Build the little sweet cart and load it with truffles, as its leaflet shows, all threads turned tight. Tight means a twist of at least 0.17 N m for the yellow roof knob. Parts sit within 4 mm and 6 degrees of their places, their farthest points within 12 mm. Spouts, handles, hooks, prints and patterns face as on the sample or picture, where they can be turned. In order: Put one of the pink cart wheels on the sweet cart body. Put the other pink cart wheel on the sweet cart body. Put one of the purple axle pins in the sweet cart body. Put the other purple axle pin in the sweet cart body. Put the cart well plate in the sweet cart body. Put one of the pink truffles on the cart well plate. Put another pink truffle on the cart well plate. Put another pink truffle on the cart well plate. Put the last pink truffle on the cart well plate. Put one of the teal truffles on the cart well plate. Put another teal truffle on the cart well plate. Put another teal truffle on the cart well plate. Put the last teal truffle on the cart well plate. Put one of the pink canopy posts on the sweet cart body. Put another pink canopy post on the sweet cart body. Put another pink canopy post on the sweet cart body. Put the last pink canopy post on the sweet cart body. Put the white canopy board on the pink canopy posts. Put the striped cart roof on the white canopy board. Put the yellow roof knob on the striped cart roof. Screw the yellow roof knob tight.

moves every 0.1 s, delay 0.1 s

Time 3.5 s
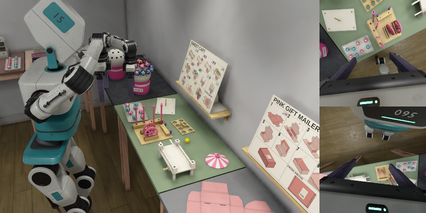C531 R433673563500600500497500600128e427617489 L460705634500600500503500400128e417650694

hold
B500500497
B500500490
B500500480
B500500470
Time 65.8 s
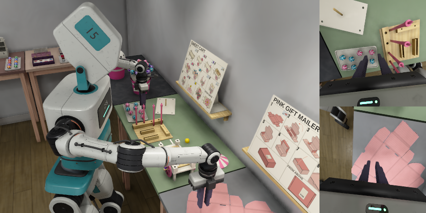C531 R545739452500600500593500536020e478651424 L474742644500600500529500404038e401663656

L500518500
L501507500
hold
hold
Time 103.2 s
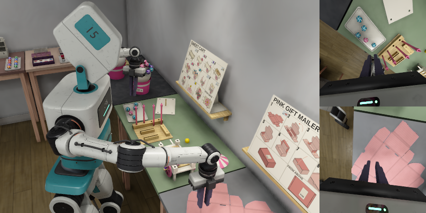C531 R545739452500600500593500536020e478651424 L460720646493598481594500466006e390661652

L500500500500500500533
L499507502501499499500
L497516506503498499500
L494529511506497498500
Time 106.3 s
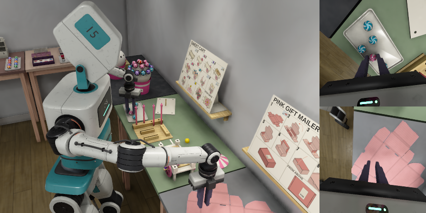C531 R545739452500600500593500536020e478651424 L454759656500600501597500477030e385663649

L500469498500501500496e492498494
L501457497500502500509e492494494
L503451494499503500497e493494495
L506450491499504500500e500496499
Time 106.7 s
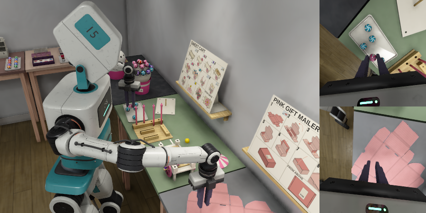C531 R545739452500600500593500536020e478651424 L455743655501600501597499475029e381661647

L509451485500505501500e504498503
L513454480500505501500
L518460473500506501500
L521467468499507500497
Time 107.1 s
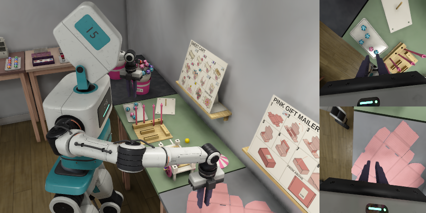C531 R545739452500600500593500536020e478651424 L459722648501600501595500468026e383659648

L514482478499505500500
L505495492499502500497
L501500498499500500500
L500501499500500500497
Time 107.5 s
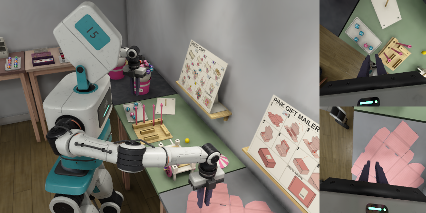C531 R545739452500600500593500536020e478651424 L464715640500600500593500462020e390658652

L500501500500500500500
L500500500500500500497
hold
L500500500500500500497
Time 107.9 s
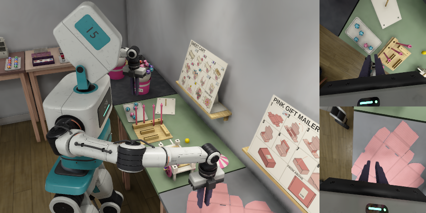C531 R545739452500600500593500536020e478651424 L464716640501600501593500463014e390658652

hold
L500500500500500500497
hold
L500501500500500500533
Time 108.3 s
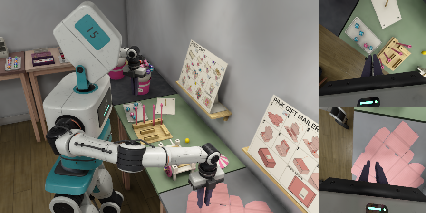C531 R545739452500600500593500536020e478651424 L464716640500600501593500463006e390658652

L498506502500498500500
L496514505500495500500
L494525509500491500500
L492536512500487500500
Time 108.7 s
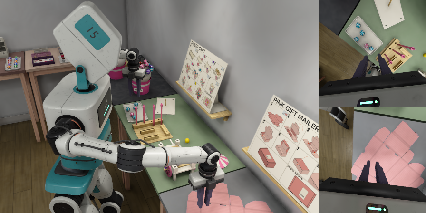C531 R545739452500600500593500536020e478651424 L463720642500600501595500468039e389658651

L490542514500484500500e489500494
L489543515500484500500e493504496
L490543515500485500500e496504498
L491542513500486500500e500502500
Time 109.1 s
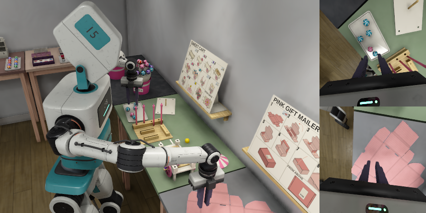C531 R545739452500600500593500536020e478651424 L459739648500600500600500490039e385658649

L494533508500490500500e501503501
L498522503
L500512501501499499500
L500504500
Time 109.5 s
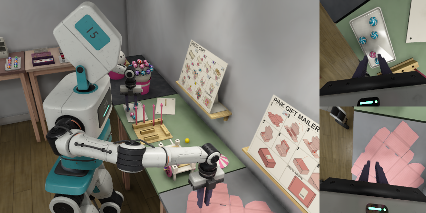C531 R545739452500600500593500536020e478651424 L457752651500600500600500502039e386659649

L500500500500500500500
hold
L500500500
L500507500
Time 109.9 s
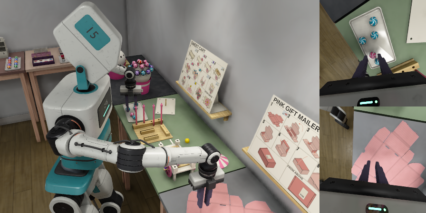C531 R545739452500600500593500536020e478651424 L457752651500600500600500503039e386659649

L500515500
L500518501
L500516500
L500510500
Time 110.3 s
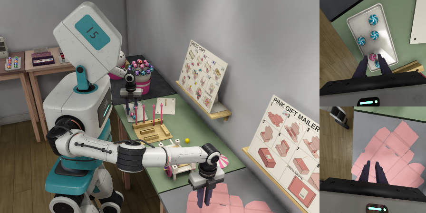C531 R545739452500600500593500536020e478651424 L457759651500600500600500503039e388660651

L500504500
hold
L500500500500500500497
L500499500500500500496
hold
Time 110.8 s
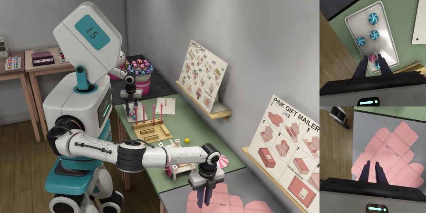C531 R545739452500600500593500536020e478651424 L457761651500600500600500503039e389660651

L500500500
L500500500500500500497
hold
L500500500500500500497
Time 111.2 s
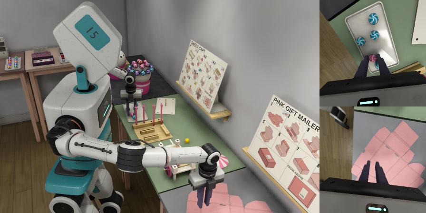C531 R545739452500600500593500536020e478651424 L457760651500600500600500503032e389660651

hold
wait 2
L500497500
L500493500500500500496e496502498
L500489500
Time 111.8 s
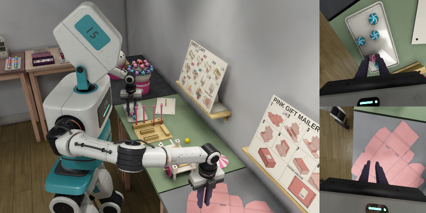C531 R545739452500600500593500536020e478651424 L457760651500600500600500503030e389660651

L500486500
L500484500
L500483500
L500486500500500500496
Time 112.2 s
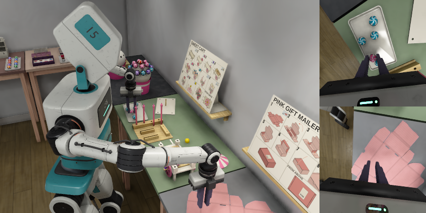C531 R545739452500600500593500536020e478651424 L457754651500600500600500503029e386659650

L500490500500500500509
L500495500
hold
L500500500500500500509
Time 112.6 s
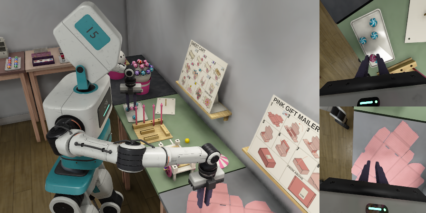C531 R545739452500600500593500536020e478651424 L457749651500600500600500503029e385658649

L500500500500500500509
L500500500500500500509
L500500500500500500509
L500500500500500500509
L500500500500500500509
L500500500500500500509
L501499500500500500509
L504495498500501500509
L507490496500502500509e503503502
L511484493500503500509e508503504
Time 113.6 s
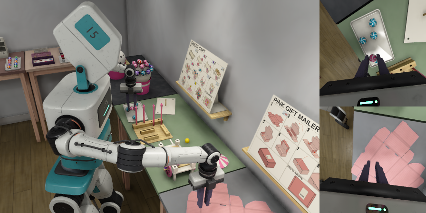C531 R545739452500600500593500536020e478651424 L457748651500600500600500502030e386658649

L516477490500505500509e512502506
L522471487500507500509e518502509
L526466483499508500509e524504511
L529465479499508500509
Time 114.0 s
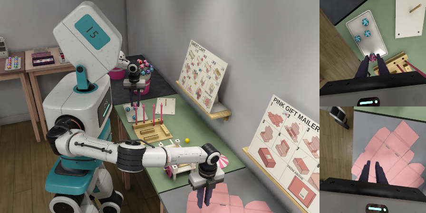C531 R545739452500600500593500536020e478651424 L464738647500600500600500495030e390659652

L530467474500509500509
L531470469500510500509
L532476465500510500509
L531483461500510500509
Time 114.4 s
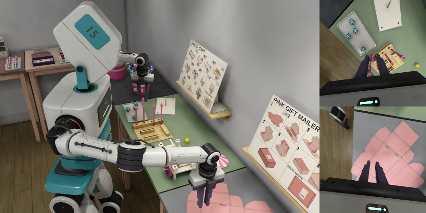C531 R545739452500600500593500536020e478651424 L478723635500600500598500481030e406661658

L530490457499510500509
L528497454499509500509
L525502453500508500509
L523508452500508500509
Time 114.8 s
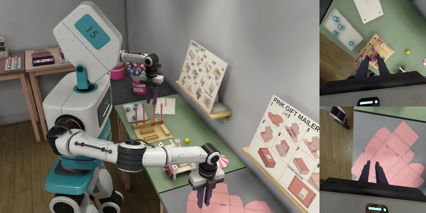C531 R545739452500600500593500536020e478651424 L491718617500600500594500466030e431662660

L522512452499508500509
L521514452499507499509
L521514452499507499509e548506480
L521512452499508499509
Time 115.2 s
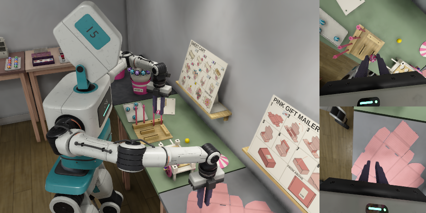C531 R545739452500600500593500536020e478651424 L501723595499600500590501456030e455666653

L523509453500509499509
L523510453500510500509
L524511453499512500509
L523511455499515499509
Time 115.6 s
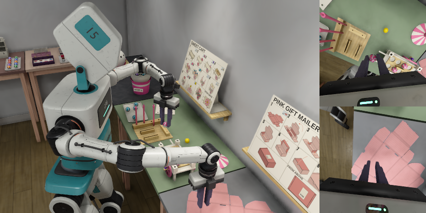C531 R545739452500600500593500536020e478651424 L510728574499600501583501444030e476669640

L522511459499517499509
L519510466499517499509
L516509473499515499509
L510510483500509499509
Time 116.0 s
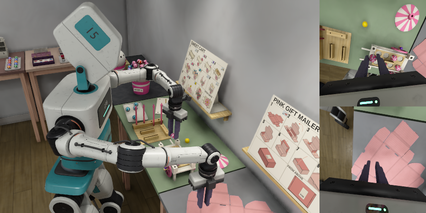C531 R545739452500600500593500536020e478651424 L520733556499600500567501425030e489672624

L504510493500504499509
L501506498499502500509
L500501500499501500509
L500499500500500500509
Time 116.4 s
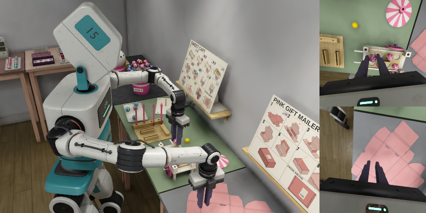C531 R545739452500600500593500536020e478652424 L522737551500600500559500419030e492674619

L500500500500500500509
L500500500500500500509
L500500501500499500509
L500500500500500500509
L500500500500500500509
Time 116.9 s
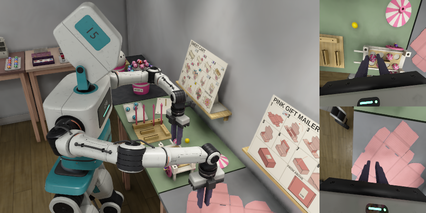C531 R545739452500600500593500536020e478652424 L523736551500600500559500420030e492674620

L500500500500500500509
L500501500500500500509
L500506500500500500509
L500512500500500500509
L500516500500500500509
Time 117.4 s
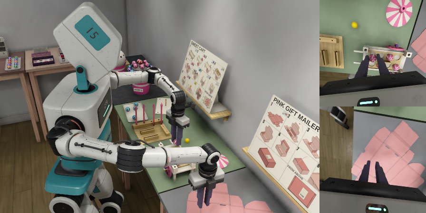C531 R545739452500600500593500536020e478652424 L523738551500600500559500419030e492675620

L500516500500500500509
L500513500500500500509
L500509500500500500510e500501499
L500505500500500500505e500498500
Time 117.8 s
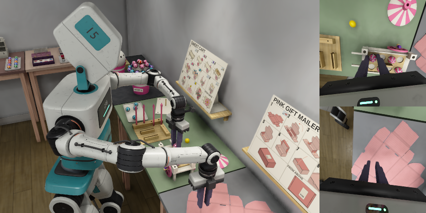C531 R545739452500600500593500536020e478652424 L523745551500600500559500419030e491678619

hold
hold
hold
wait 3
L500489500
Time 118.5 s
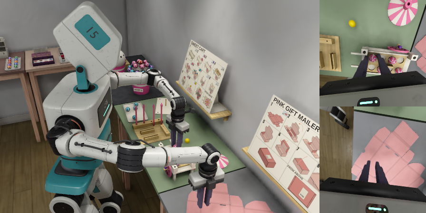C531 R545739452500600500593500536020e478651424 L523745551500600500559500419035e491677619

L499475501
L499462503
L498455508500498500503
L495454518500497500500
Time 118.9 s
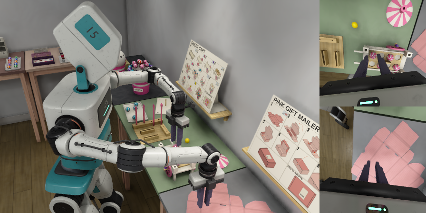C531 R545739452500600500593500536020e478651424 L522735552500600499559500419035e491673620

L491459529501497500500
L487471540501496501500
L485483548500495501500e471490537
L484492551500495500500
